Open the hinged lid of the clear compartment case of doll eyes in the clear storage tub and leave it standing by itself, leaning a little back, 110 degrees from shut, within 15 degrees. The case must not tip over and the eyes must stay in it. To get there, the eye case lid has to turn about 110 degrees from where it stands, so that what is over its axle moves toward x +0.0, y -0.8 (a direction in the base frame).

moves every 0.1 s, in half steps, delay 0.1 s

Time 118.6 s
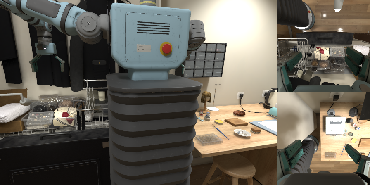C514 R575540547500600500598500522120e570501491 L380528453500600500402500478120e386456395

hold
L496498502502502500500
L482494504506508505500
L457486508509516511500
L431478512514524519500
L406470514518532526500
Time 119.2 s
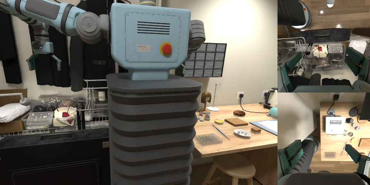C514 R575540548500600500598500522120e570501491 L373526455495600506401496487120e385458393

L385466510517538534500
L371466503514540541500
L368472494506540545500e491592491
L373484487496540544500e493592513
L387502486484540541500e497596534
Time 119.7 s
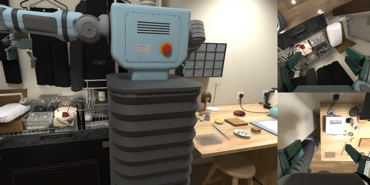C514 R575540547500600500598500522120e570501491 L341518455470592524409465522120e382477388

L410518492475540534500
L441530505468540525500
L470536521460544517500
L497532536457548510500
L520520548457550504500
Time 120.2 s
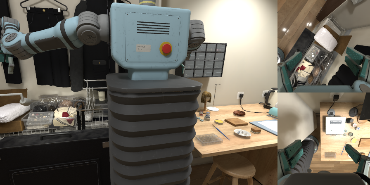C514 R575540547500600500598500522120e570501491 L323524456462591517436461566120e384498406

L535508555460552500500
L543496554464548497500
L542486548470542495500
L535482537476534496500
L526486524484524499500
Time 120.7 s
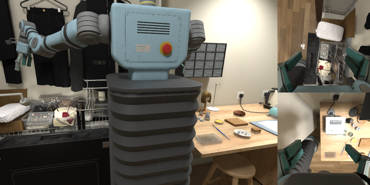C514 R575540548500600500598500522120e570501491 L333525470468595502474489596120e391497431

L515492513492514499500
hold
hold
hold
hold
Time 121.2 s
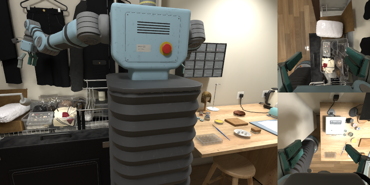C514 R575540547500600500598500522120e570501491 L336523472469595499483495598120e394495436

hold
R502506500e500508500 L500506500e500508498
R502516500e500518500 L500516500e500518500
R500528498e500530500 L500528500e500530500
R500536500e500538500 L500534500e500538500
R500544500e500544500 L500542500e500546498
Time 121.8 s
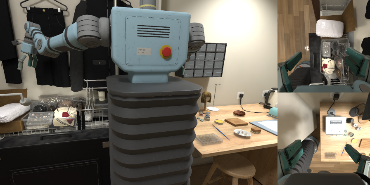C514 R575544547500600500598500522120e570505491 L336527472469595499482495598120e394498436

R500552500e500550498 L500554500e500554496
R500550500e500548498 L500552500e500550496
R500546500e500544500 L500546500e500546498
R500542500e500544500 L500540498e500544500
R500544498e500546500 L500544498e500546498
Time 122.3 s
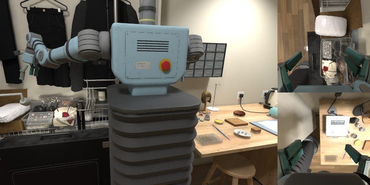C514 R575557548500600500598500522120e571518490 L336541472469595499482495598120e394511436

R500540500e500542500 L500540500e500542500
R500540500e500542500 L500540500e500542500
R500546500e500546500 L502544500e500546500
R500546500e500546500 L500544500e500546498
R500540500e500542500 L500542500e500544500
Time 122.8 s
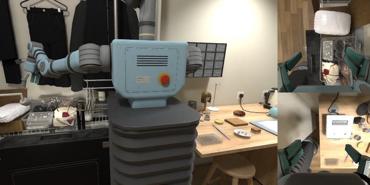C514 R575570547500600500598500522120e570530490 L336553472469595499482495598120e394524436

R500542498e500542500 L500542500e500544498
R500542498e500542500 L500542500e500544498
R500536500e500538500 L500536500e500540500
R500540500e500540500 L500538500e500542500
R500544500e500544500 L500542500e500544498
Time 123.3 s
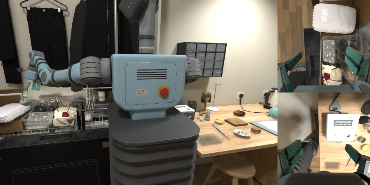C514 R575581547500600500598500522120e570542491 L336564472469595499482495598120e394535436

R500542500e500542500 L500542500e500544498
R500536500e500540500 L500538500e500542500
R500526500e500534502 L500528498e500534502
R502516498 L500516498
R502508498
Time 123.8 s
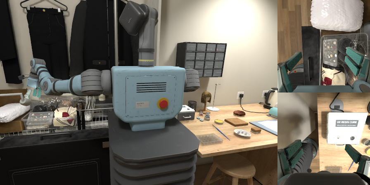C514 R575591548500600500598500522120e570553491 L336575472469595499482495598120e394546436

L502500500
hold
hold
hold
L500510502500500502460
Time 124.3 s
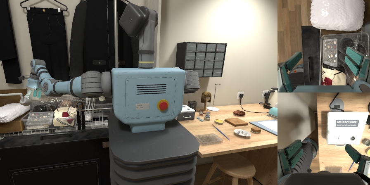C514 R575592547500600500598500522120e571554491 L336575472469595499482495598120e394547436

L500518504500500502460
L499528508502500502460
L499536512502500504460
L499538512500500504460
L501538512502500504460
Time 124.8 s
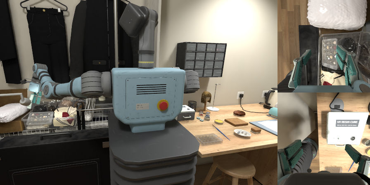C514 R575592547500600500598500522120e571554491 L336582474466594499483494598068e394551436

L501538512502500504460
L499536510502500504460
L499536510502500502477
L501536510500500502500
L499534508
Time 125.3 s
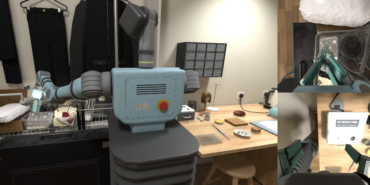C514 R575592547500600500598500522120e571554491 L336593477464593500482493598000e396556436

L500530504502500502500
L502526500502500502500
L500526500
L500522500
L500514500
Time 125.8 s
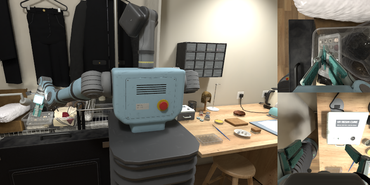C514 R575592547500600500598500522120e571554491 L335601478463593500482493598000e397560435

L500506500
hold
R500500500
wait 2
L500502500
L500506500
L500508500
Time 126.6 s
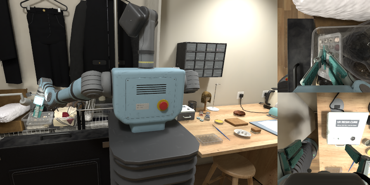C514 R575592547500600500598500522120e570554491 L335602478463593500482493598000e397561435

L500506500
L500506502
L500506502
L500506500
L500500500
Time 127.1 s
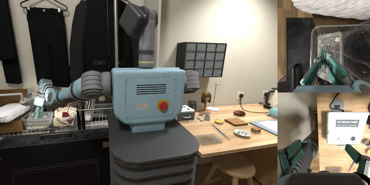C514 R575592547500600500598500522120e570554491 L335604479463593500482493598000e398561436

L500498500
hold
hold
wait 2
L500500504
L499500508
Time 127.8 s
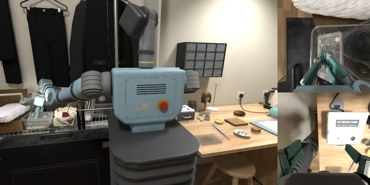C514 R575592547500600500598500522120e570554491 L335604479463593500482493598000e398561436

L497500514
L497500516
L499500516
L499500514500500500500
L497500510
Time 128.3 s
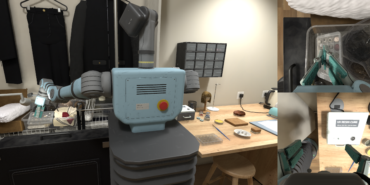C514 R575592547500600500598500522120e570554491 L335604482463593500482493598000e399557440

L499500506
L500500504
L500500502
L500490500
L500478498
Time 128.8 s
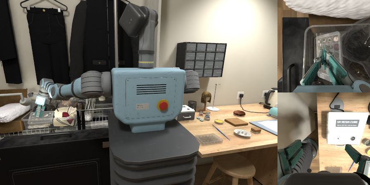C514 R575592547500600500598500522120e570554491 L335604483463593500482493598000e399554442

L500464496
L503454494500500500540
L506456499500500500540
L512468505500500498540
L515486511502500498540
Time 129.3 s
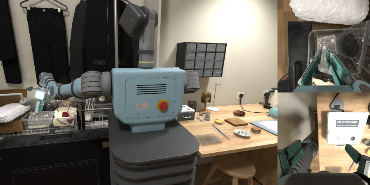C514 R575592547500600500598500522120e570554491 L336593483463593500483492598023e399553441

L517498516502500498540
L519506516502498498540
L519506516502500498532
L519506516502500500500
L517506514502500500500
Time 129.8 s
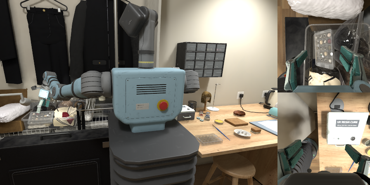C514 R575592547500600500598500522120e570554491 L340593487464593502482491598097e400554443

L513504511502500498500
L509502509
hold
L502500500
hold
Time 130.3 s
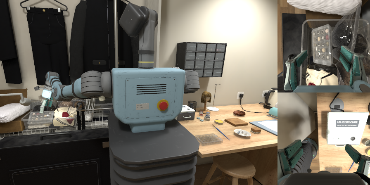C514 R575592547500600500598500522120e570554491 L343594490464593503482490598097e402556444

hold
L500506500500498502500
L500516502500496502500
L498524502500494502500
L498528502502492502500
L500528502502496502500
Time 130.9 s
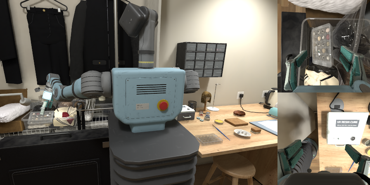C514 R575592547500600500598500522120e570554491 L343597490463593502479490597097e402557444

L502528500
L500526500
L500526500
L500526500
L500524500
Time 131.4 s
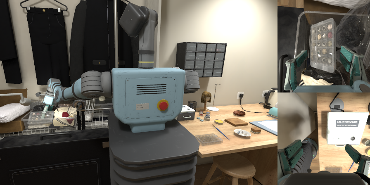C514 R575592547500600500598500522120e570554491 L343605490462593502477489597097e403559444

L500518500
L500512500
L500506500
hold
hold
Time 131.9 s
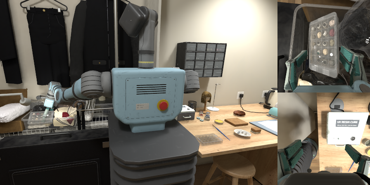C514 R575592547500600500598500522120e570554491 L343610490462593502477489597097e404560444

L502504498
L502510498498498500500
L500512498
L500514500
L500514500
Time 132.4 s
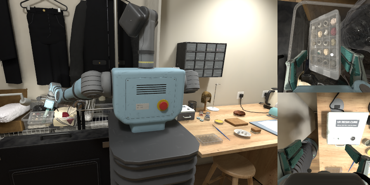C514 R575592547500600500598500522120e570554491 L343612490463593501477490597097e404560444

L500512500
L500508500
L500504500
L500500500506500503500
L500496502512500503497
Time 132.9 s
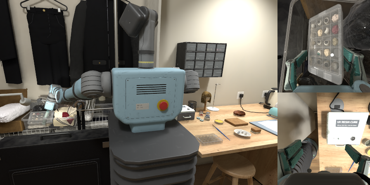C514 R575592547500600500598500522120e570554491 L343615490463593501477490597097e404560444

L500496500514502501500
L498496500514502501500
L500496500
L500498498504500500500
L500500498
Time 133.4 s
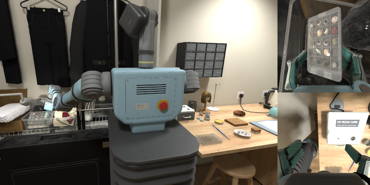C514 R575592547500600500598500522120e570554491 L343613490461591510478480595093e403568438

hold
L500500498500500500489
hold
L500500500
hold
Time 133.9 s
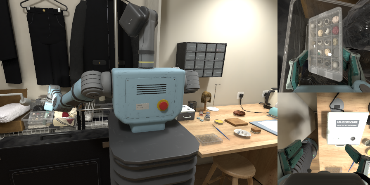C514 R575592547500600500598500522120e570554491 L343613490461591511477479595088e403568437

hold
L500500500500500500491
hold
hold
hold
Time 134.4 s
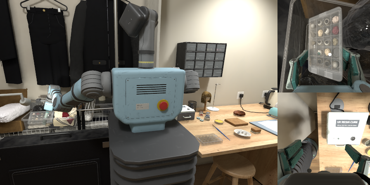C514 R575592547500600500598500522120e570554491 L343613490461591511477479595087e403568437

R500498504504500504493 L498492500
R499496508509500509500 L498480500
R499490512517498514500 L500460496
R499484514522496520500 L503442494
R497476514526494524500 L503424490498500500500
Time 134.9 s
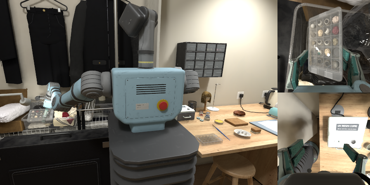C514 R574591550492599509597506523113e573556489 L343607490461591511478479595087e402567437

R495470510528492525500 L503412486496500500500
R490462499528488525500 L505408484
R485456489526484524500 L505412484496498498500
R482448478524482524500 L503422484499490494500
R479440468522478522500 L503438488505480490500
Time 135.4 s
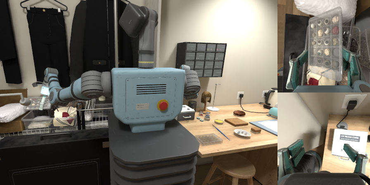C514 R572581550469590531591519536113e585563483 L344584486462592509476481595087e399560438

R476432456520474520500 L505462492514464483500
R474426450519472518500 L504484496518450478500
R473422443519468516500 L508490499520446474500
R471416439517466514500 L510488501520444474500
R471412437515466513500 L512486501521444472500
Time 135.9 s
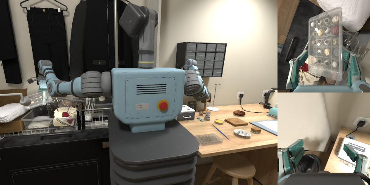C514 R565561537448577538576521561113e599562475 L346577485477597510436477574087e397549441

R473412439515466513500 L516482503521446472500
R473412437513464515500 L518478506519446470500
R475414438511464515500 L517474508519446470500
R477412438513466517500 L519468512521446468500
R479414438513466517500 L519464516521448466500
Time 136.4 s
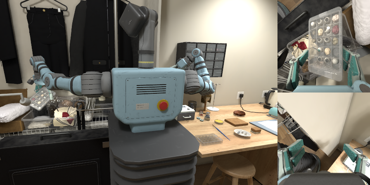C514 R557537519430565528551518584113e606553474 L350571487498598522404492527087e395540440

R482418436513466515500 L519456518521452464500
R480420432513466515500 L520446522523452464500
R478422430515466515500 L520438522525454462500
R476426428517466516500 L520430522528456460500
R473432423519468514500 L522418522528458458500
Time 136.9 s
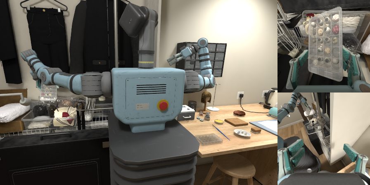C514 R552515501416553513522510597113e606543476 L356557492516588546405526483087e393532437

R465438419523470514500 L526408522528462454500
R453450418523472514500 L532402521528468454500
R441466422523472514500 L541400516526472456500
R427482437524472518500 L553404513522480458500
R416496452522472520500 L565412510516486459500
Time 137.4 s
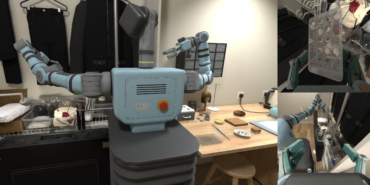C514 R539503480409542502497489599113e604537479 L364531498528564572434567466087e390530433

R410506474520474524500 L580426505510492459500
R410510492515476529500 L592442502504496460500
R413512506511480533500 L602458501495500461500
R418512517507484535500 L607472497491502463500
R423514525505490537500 L611486492487504463500
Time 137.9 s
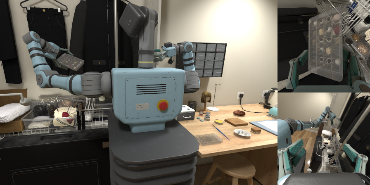C514 R514505476403520487481471594113e587550487 L388515498541550576466586462087e390535433

R431514528501494534500 L612494488483504462500
R448512521500498526500 L612500486481506464500
R469508515501502516500 L610504484479506466500
R487502509499502508500 L610508480479504466500
L614510478479504466500
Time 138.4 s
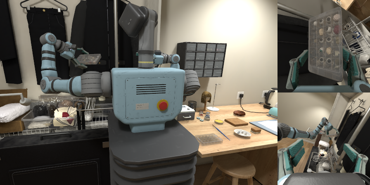C514 R500509482402497482484465592113e567569485 L418514495557546569495585448087e392543435

L612512478479504466500
L608514478479502468500
L607516475481500466500
L605516475483500466500
L607514469485502465500
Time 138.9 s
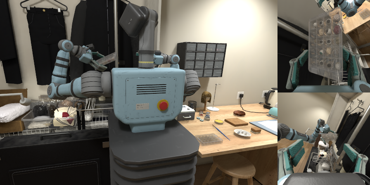C514 R500509482402497482484466593113e567569485 L448517489569538562522571433087e397552439

L599512467487502467500
L575508469490504473500
L550504476496504480500
L523502486499504490500
R498500500
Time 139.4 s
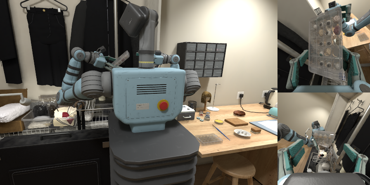C514 R500509482402497482484466593113e567569485 L468520482577525559537557427087e404562443

hold
L500500500500500500500
R500500500500500500490 L502500500
R492500497
R482500494
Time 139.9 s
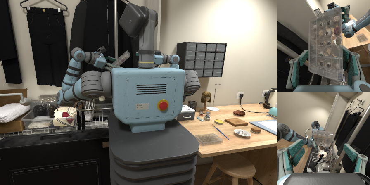C514 R500509482402497482484466593111e566569485 L468520482577525558537557426087e404562443

R469500491500502502500
R461500490
R463500493
R468500493
R474498494 L500498500500500498500
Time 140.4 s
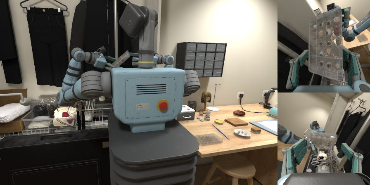C514 R490509480402495483485466593103e553571484 L468520482577525558537557427087e405562443

R478498494
R482500496
R488500497
R494500499
hold
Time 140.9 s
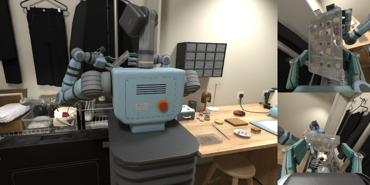C514 R485509479402496483485466593103e543571483 L468520482578524558537557427087e404562443

hold
R502498498502500500493
R500498498
R500500500500500500500
R500500500
hold
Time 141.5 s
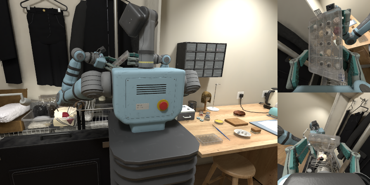C514 R485509479402496483485465593096e543571483 L468520482578524558537557427087e404562443

R500500500500500500480
hold
hold
L502500498
hold
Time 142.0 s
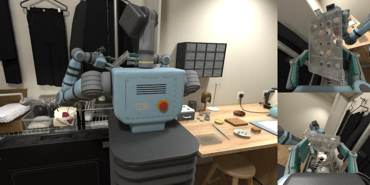C514 R485509479402496483485465593088e543571483 L468520482577524558538557427087e404562443

hold
hold
hold
L500500498500500502519
hold
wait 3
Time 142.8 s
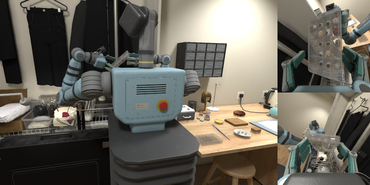C514 R485509479402496483485465593088e543571483 L468520482577525558537557426106e404562443

hold
L502496500498502500500
L502492498492508499500
L503490494486514501500
L505484492480520500500
L507480491476522500500
